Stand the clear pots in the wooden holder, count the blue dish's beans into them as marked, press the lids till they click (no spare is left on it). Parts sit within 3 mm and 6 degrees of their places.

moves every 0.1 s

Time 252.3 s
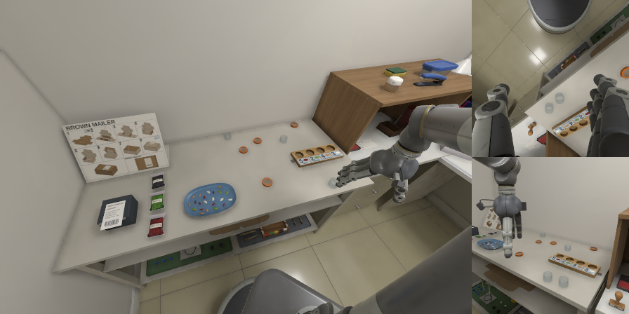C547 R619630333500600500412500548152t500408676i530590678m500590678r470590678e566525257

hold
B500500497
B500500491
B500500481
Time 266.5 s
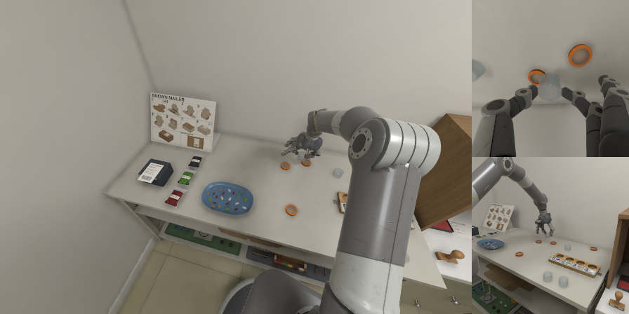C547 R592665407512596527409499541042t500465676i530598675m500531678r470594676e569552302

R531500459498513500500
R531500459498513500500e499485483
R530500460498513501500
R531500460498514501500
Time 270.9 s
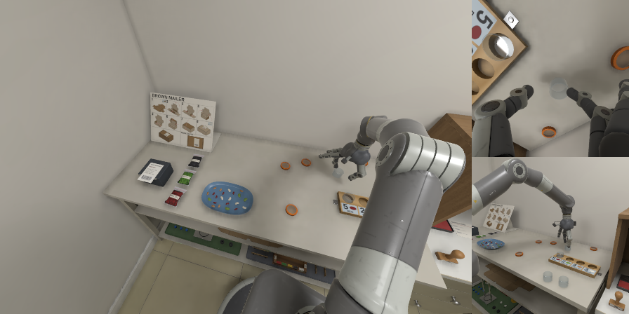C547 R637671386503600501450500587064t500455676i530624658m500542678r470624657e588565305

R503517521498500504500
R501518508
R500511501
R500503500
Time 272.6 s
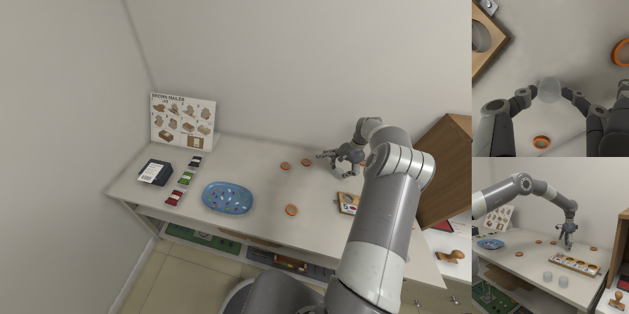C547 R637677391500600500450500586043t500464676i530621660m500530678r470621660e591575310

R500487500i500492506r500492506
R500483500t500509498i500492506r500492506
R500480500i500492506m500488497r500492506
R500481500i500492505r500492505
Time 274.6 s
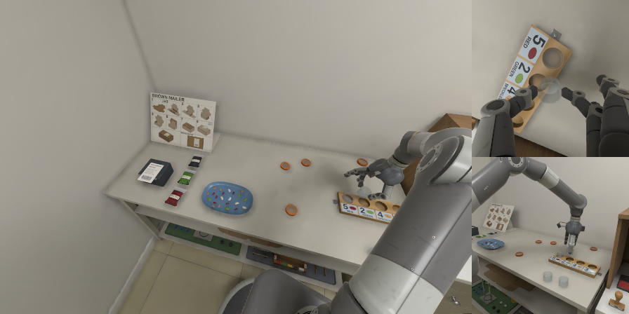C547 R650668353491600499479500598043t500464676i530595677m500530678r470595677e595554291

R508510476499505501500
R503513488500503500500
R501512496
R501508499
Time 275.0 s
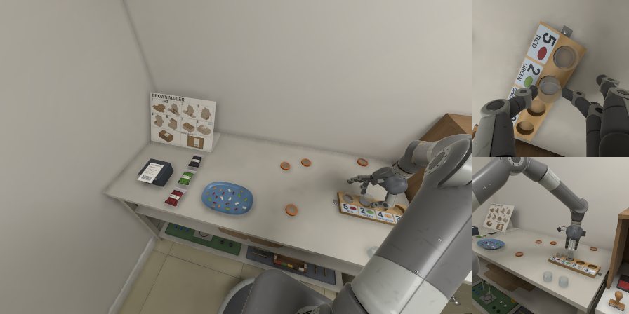C547 R651673347490599499483499599043t500464676i530595677m500530678r470595677e597554288

R502504500
R502502500
R500504500500499497500
R498505500501500494500
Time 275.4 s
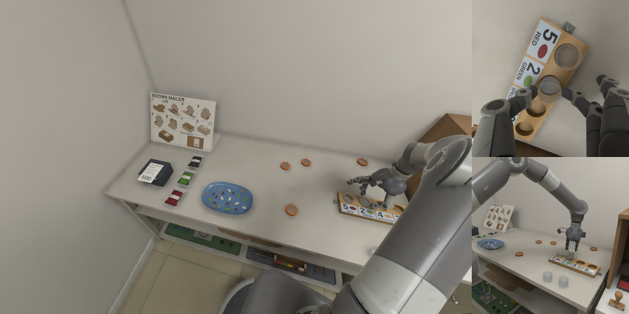C547 R651675348493600499482500598043t500464676i530595677m500530678r470595677e597554289

R496506500501500493500
R496506499501500494500
R497505500
hold
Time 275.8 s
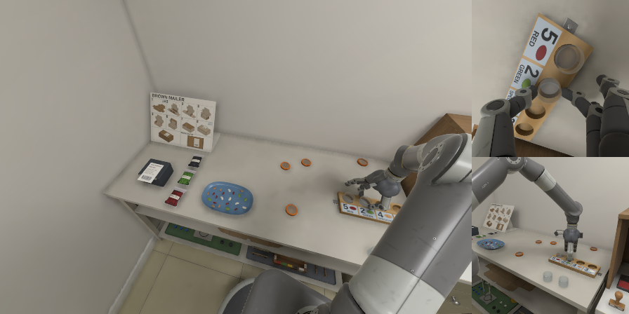C547 R651677347500600500483500599043t500464676i530595677m500530678r470595677e593552289

R500500500500500499500
hold
R500499500
hold
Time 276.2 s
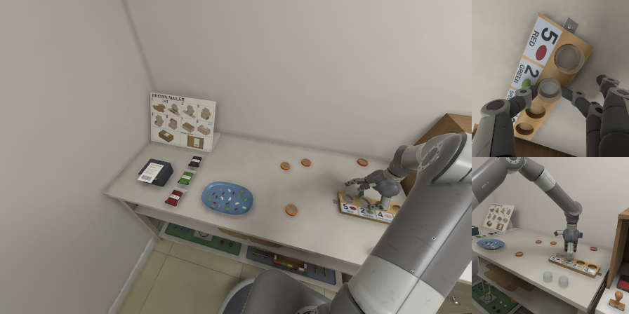C547 R651677347500600500483500599043t500464676i530595677m500530678r470595677e593552289

hold
R500501500t500504499m500494499
Rt500499500m500499500
Rt500498500m500501500
R500499500t500497500m500503500
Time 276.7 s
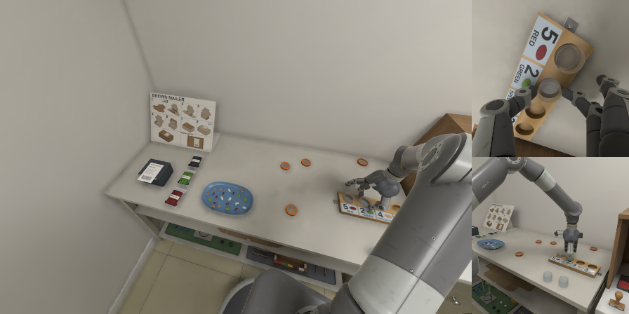C547 R651677347500600500483500598045t500463676i530595677m500532678r470595677e593552289

R500492500t500496500m500504500
R499485498t500493500i500509496m500509500r500509496
R496482488i500517491m500509500r500517491
R493484475i500517490r500517490
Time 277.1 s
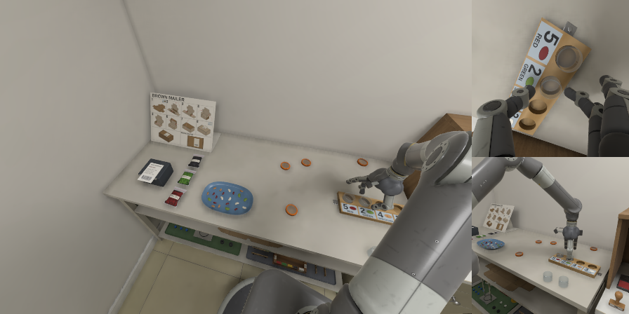C547 R650672345501600500483500598058t500458676i530603673m500539678r470603673e591548286

R490488463i500514490r500514491
R488492456i500512491r500512491
R487496453i500512491r500511491
R487498453
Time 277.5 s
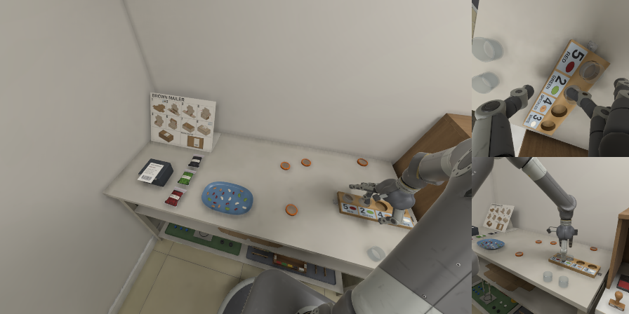C547 R646668330501600501483500598063t500456676i530618662m500542678r470618663e586538275

R487499452r500505496
R486500452i500502498
R486502452
R487505454
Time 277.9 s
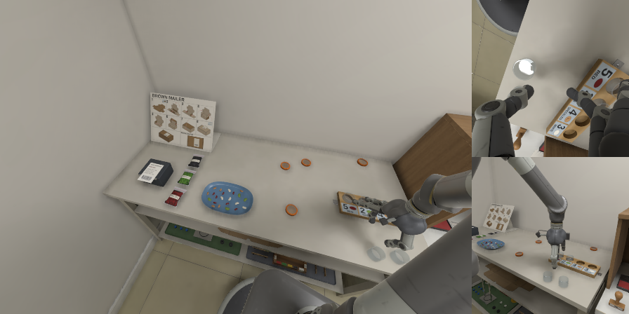C547 R639668306501600501483499598063t500456676i530624657m500542678r470624658e580531263

R489511461
R491518469r500502498
R495521482
R499518494
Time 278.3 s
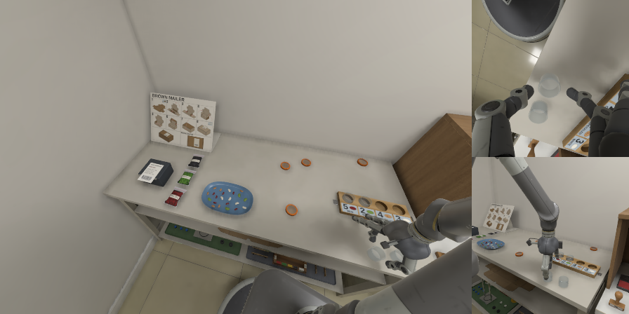C547 R635675292501600501483500598063t500456676i530625657m500542678r470623659e580530260

R500511500
hold
hold
hold
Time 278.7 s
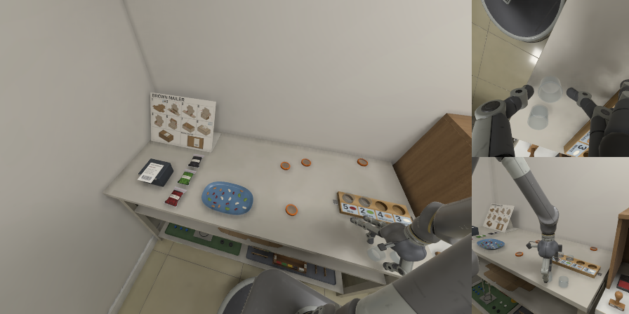C547 R635678292500600500483500598063t500456676i530625657m500542678r470623659e582531261

R500500500t500504500m500495500r500502498
R499501500t500505500
Rt500505500m500495500
Rt500505500m500494500
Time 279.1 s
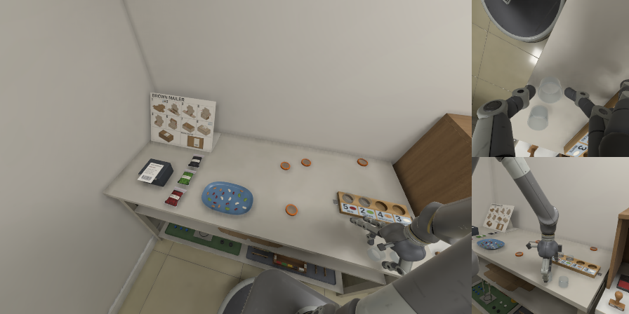C547 R635678292500600500483500598054t500460676i530625657m500537678r470622660e582531261

Rt500505500m500494500
Rt500505500m500494500
Rt500505500m500494500
Rt500505500m500494500
R500498500t500502500m500496499
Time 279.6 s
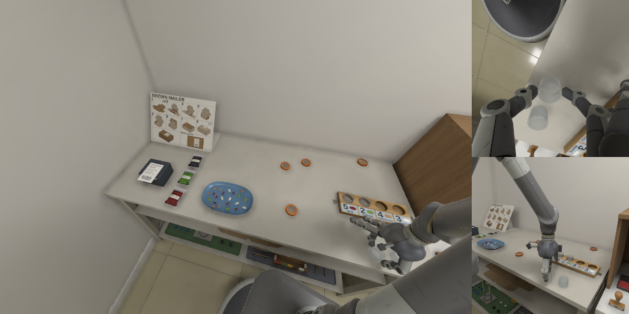C547 R635678292500600500483500598044t500464676i530625657m500532679r470622660e582531261

R500496500t500505498i500496504m500492497r500500499
R500492500t500508498i500493506m500487496r500496503
R500488500i500493506r500493506
R500483500t500509498i500492506m500487497r500494505
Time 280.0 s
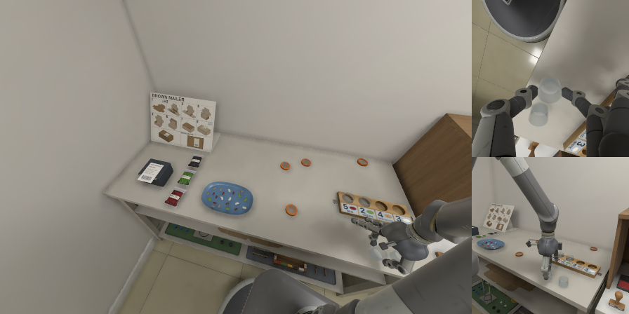C547 R635675292501600500483500598042t500465676i530619662m500531678r470615665e580530259

R500481500i500492506r500495503
R500481500i500492506r500495503
R500484500i500492505
R500491500i500492505
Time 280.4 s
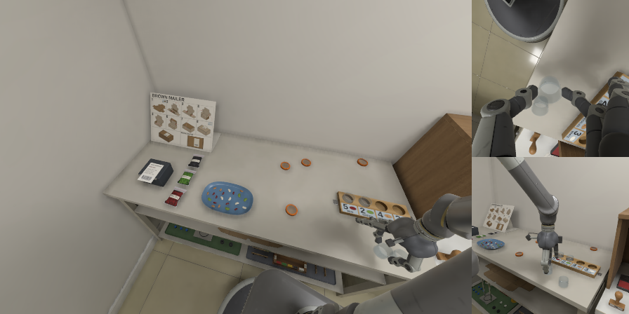C547 R635667292501600500483500598042t500465676i530610669m500530678r470604673e575527256

R500497500i500493504r500504497
Ri500492504r500505497
R500500500
R500500501i500494503
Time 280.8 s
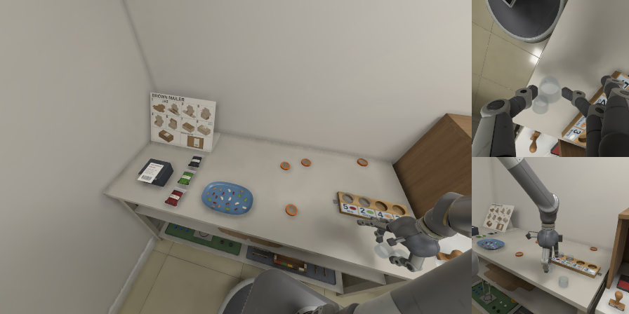C547 R635666292500600500483500598042t500465676i530601673m500530678r470604673e575527255

R505500508500500501500i500494503
R511500517
R519501527500500502500
R524501535500500502500
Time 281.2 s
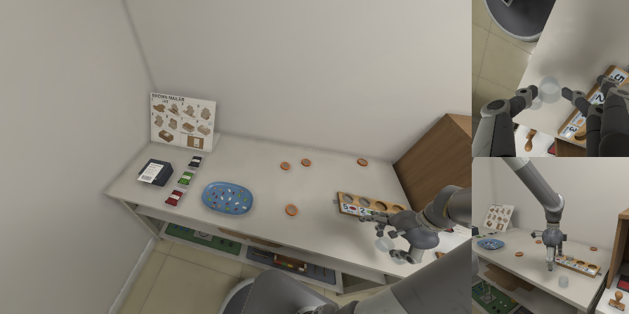C547 R639666299499600500483500599042t500465676i530595676m500530678r470608670e580530260

R527501540500500502500
R528501542500500502500
R529500542500500503500e523523529
R529501542500500503500
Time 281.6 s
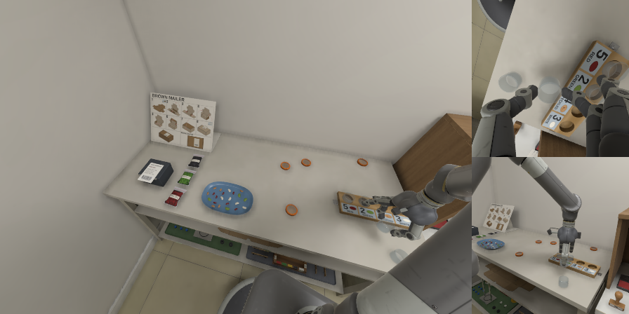C547 R652666317494600499483500599042t500465676i530595677m500530678r470608670e590539272

R529501543500500502500
R528502542500500502500
R527503539
R524506534500500501500
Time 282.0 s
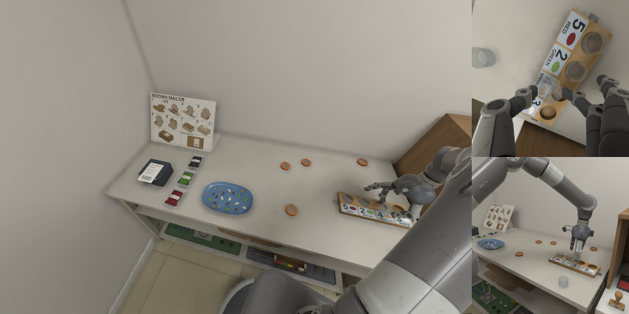C547 R664667336491600498483500599042t500465676i530595677m500530678r470608670e601553283

R516510524
R509514512501500500500
R503511504
R501507500
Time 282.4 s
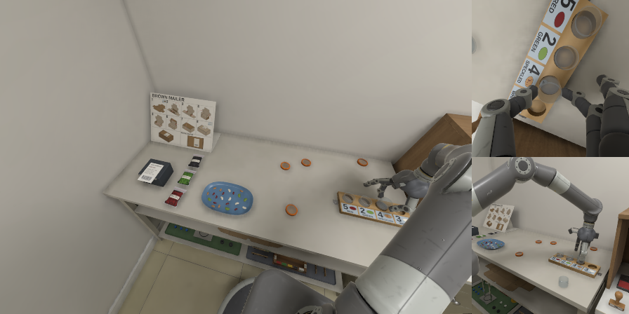C547 R669672343489599498483500599042t500465676i530595677m500530678r470608670e606562288

R501504500
R502503500
R501504500501500497500
R498505499501500494500
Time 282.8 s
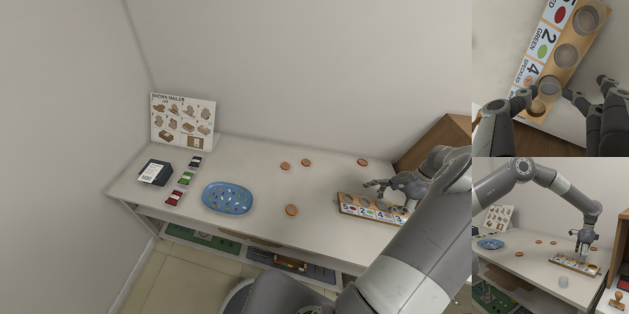C547 R669674343491600499483500599042t500465676i530595677m500530678r470608670e606562288

R496506500501499493500
R496506500501499494500
R498504499501500496500
hold
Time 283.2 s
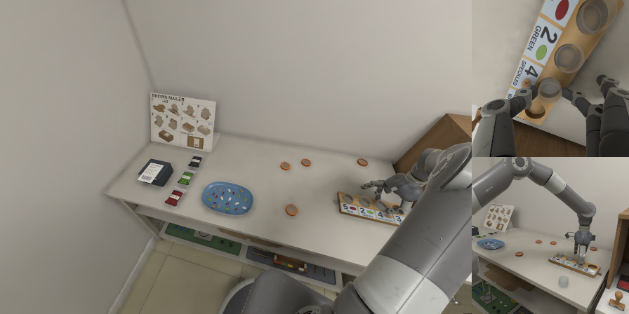C547 R668677342500600500482500598042t500465676i530595677m500530678r470608670e602558288

R500500500
hold
Rt500506499m500491498
R500500500t500502499m500497499
R500501500t500499500m500501500
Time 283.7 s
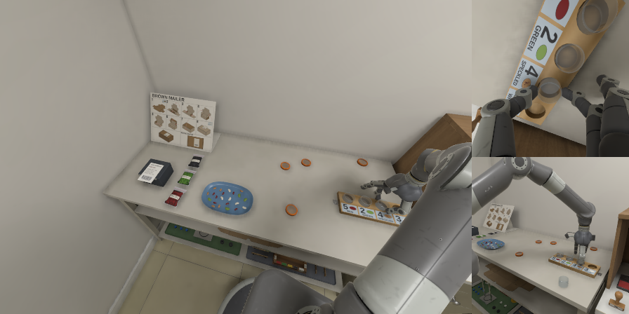C547 R668677343500600500482500598043t500465676i530595677m500531678r470608670e602558288

Rt500498500m500502500
R500499500t500497500m500503500
R500492500t500495500m500504500
R499485498t500491500i500515492m500510500r500508494
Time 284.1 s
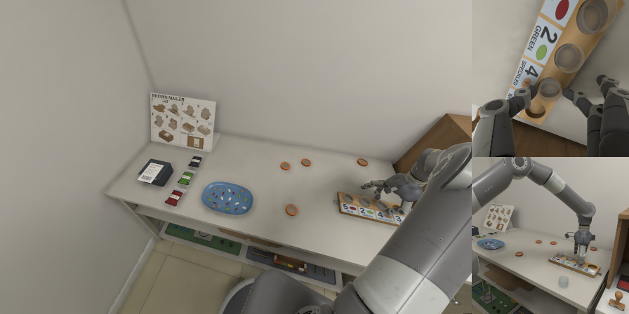C547 R668676343500600500482500598049t500462676i530595677m500534678r470608670e602557288

R497483488t500493500i500522487r500507495
R495484477500500499500i500522486r500512490
R492488465500500498500i500515489m500502500
R490492458500500498500i500510492r500509493
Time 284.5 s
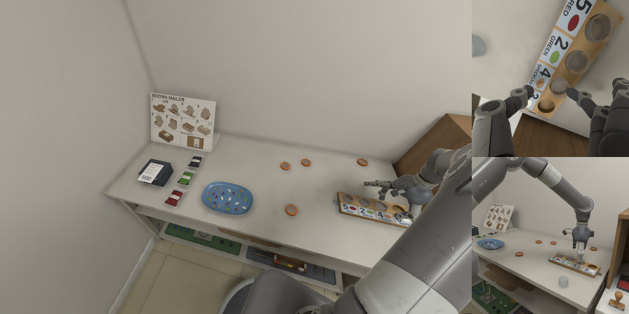C547 R666669333502600501482500598064t500456676i530618662m500542678r470615665e597549281

R489496454500500498500r500508493
R489498454500500498500r500508493
R488499454500500498500r500505496
R488500454500500497500i500501499r500505496
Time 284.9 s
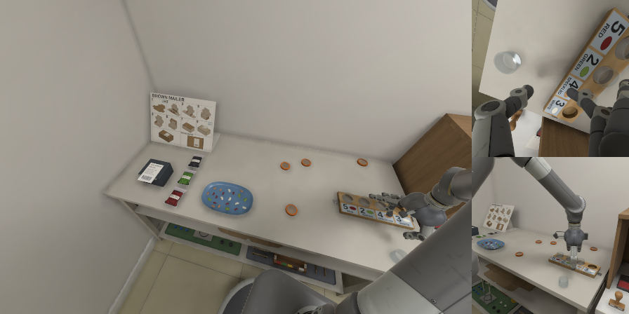C547 R661668313505600502482499598064t500455676i530624658m500542678r470620661e591539270

R489502453500501497500r500505496
R490505455500501498500
R491512462
R493518471499500499500
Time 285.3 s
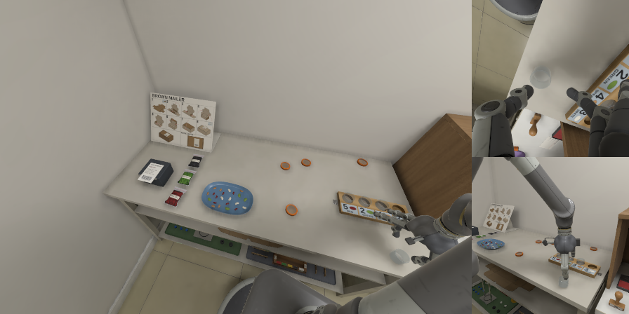C547 R657671294509600502483499598064t500455676i530624657m500542678r470624657e587533261

R496520485
R499518495
R500510500
R500503500
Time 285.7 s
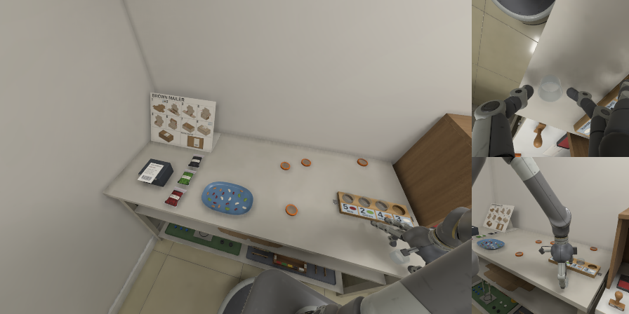C547 R655678290510600502483500598064t500455676i530624657m500542678r470625657e589535262

hold
hold
R500500500t500504500m500495500
R499500500t500505500
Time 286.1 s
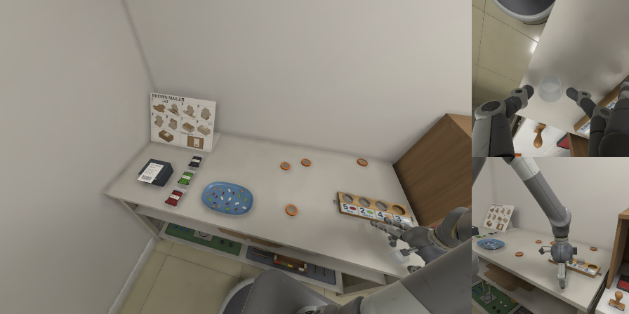C547 R655678290510599502483500598061t500457676i530624657m500540678r470625657e589535262

Rt500505500m500495500
R499501500t500505500m500494500
Rt500505500m500494500
Rt500505500m500494500
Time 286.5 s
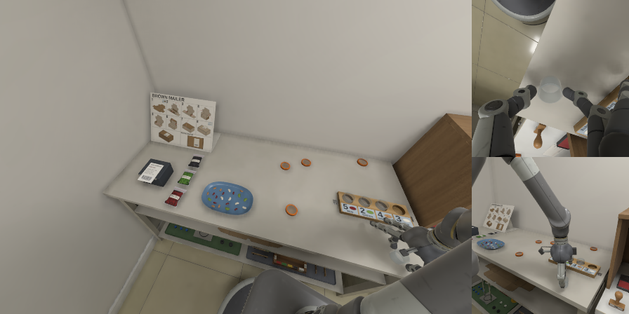C547 R655678290510599502483500598048t500462676i530624657m500534678r470625657e589535262

Rt500505500m500494500
R500499500t500505500m500494500
R500498500t500502500m500496499
R500496500t500504499i500497503m500492498r500497503
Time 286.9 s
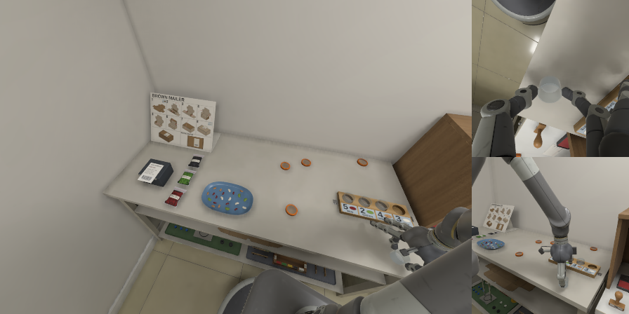C547 R655678290510600502483500598044t500464676i530624657m500531679r470625657e589534262

R500492500t500507498i500493506m500488496r500493506
R500488500t500508498i500493506m500487496r500493506
R500484500t500509498i500492506m500486496r500492506
R500481500i500492506r500492506
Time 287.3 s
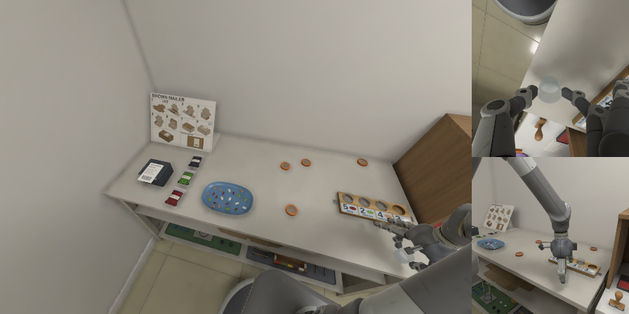C547 R655673290510599502483500598042t500465676i530617663m500530678r470617663e586533260

R500481500i500492506r500492506
R500483500i500492505r500492505
R500490500i500492505r500492505
Ri500493504r500493504
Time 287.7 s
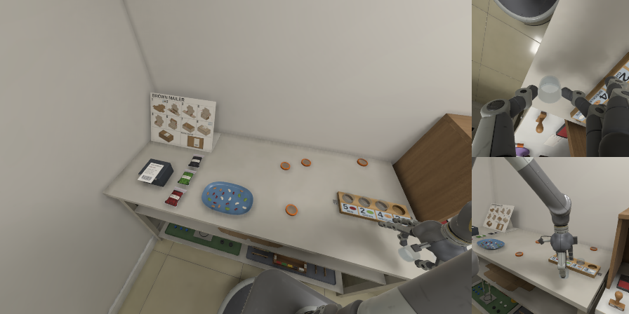C547 R655666290510599502483500598042t500465676i530606671m500530678r470606671e582530257

Ri500493504r500492504
hold
R501500501i500495502m500487497r500494503
R505500508500500499500i500496502r500494503
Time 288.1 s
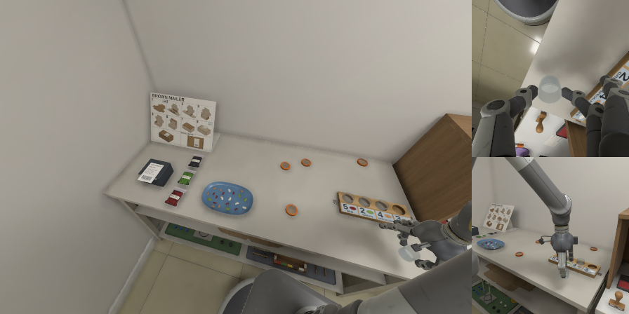C547 R656666290510599502483500599042t500465676i530599675m500530678r470599675e583530258

R509500516
R515501525501500498500i500496502
R519501532
R523500538501500498500
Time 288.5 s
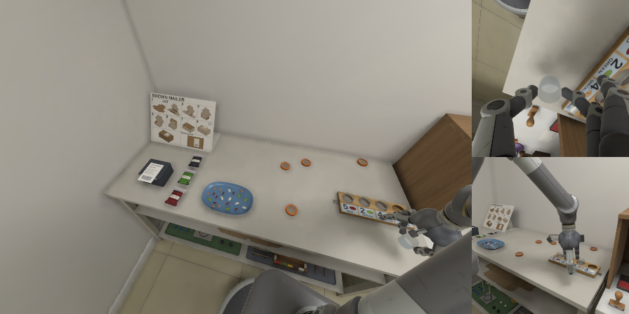C547 R663666302512599502483500599042t500465676i530595676m500530678r470595676e587534263

R525500541500500497500e512516526
R525501541500499496500
R524501542501499497500
R525501541501500497500
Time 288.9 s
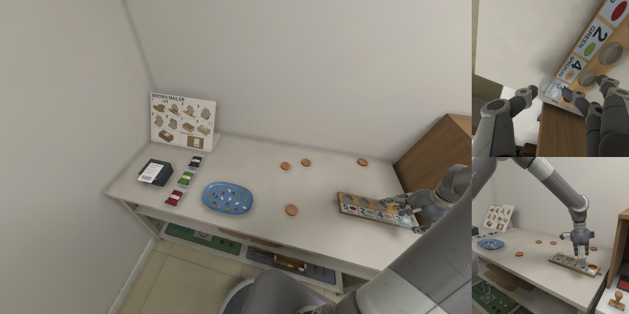C547 R674667321516599503482500598042t500465676i530595677m500530678r470595676e593542274

R525502541501500497500
R523504538501500497500
R520506532501500497500
R513510521
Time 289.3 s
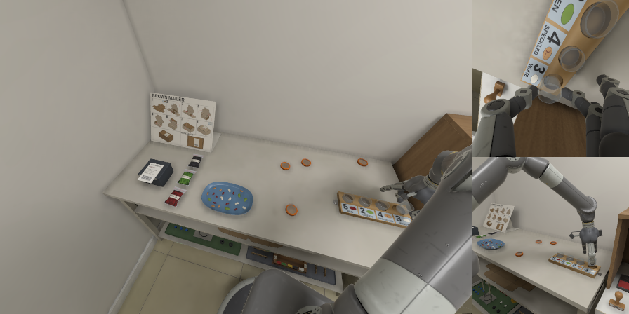C547 R683669336519598503482501598042t500465676i530595677m500530678r470595676e599552284

R506513510501500498500
R503511503
R500507500
R498504499
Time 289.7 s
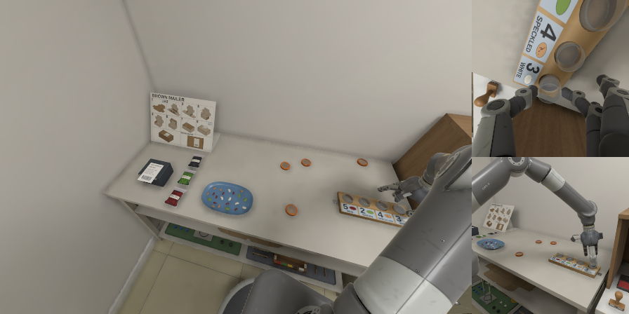C547 R684673338521598503483500598042t500465676i530595677m500530678r470595676e601555286

R497503499
R499503500500500503500
R502504501500500506500
R504507500499500507500
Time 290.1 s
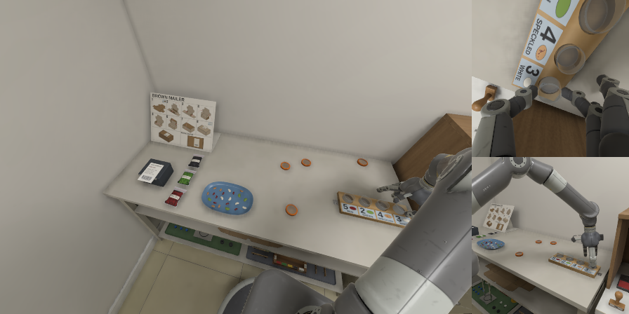C547 R684675338515599503483499598042t500465676i530595677m500530678r470595676e603557286

R503508501499500507500
R502505500
hold
hold
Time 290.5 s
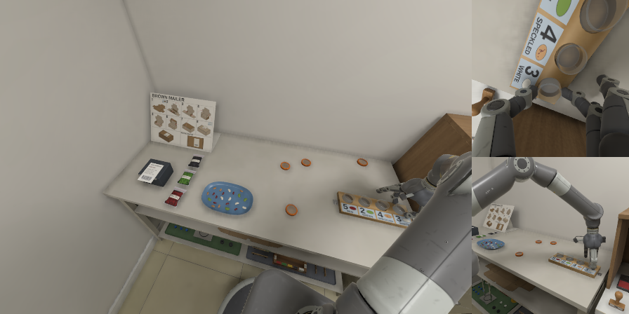C547 R685677338510599502483499598042t500465676i530595677m500530678r470595676e607560286

hold
Rt500507498m500490497
R500501500t500502499m500497499
Rt500499500m500501500
R500499500t500498500m500502500
